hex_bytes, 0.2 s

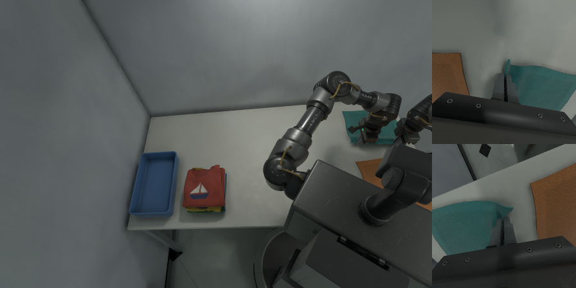R 716 1038 624, 1 100 7, -11 7 -99, 4. L 557 1037 642, 0 100 7, 11 -7 99, 3. Base. Camera 1074, -12 83 55, 99 14 0

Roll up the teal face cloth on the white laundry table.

7FB7776778507FA7FDF6081A8786817CE7FF7EFF6F800800800
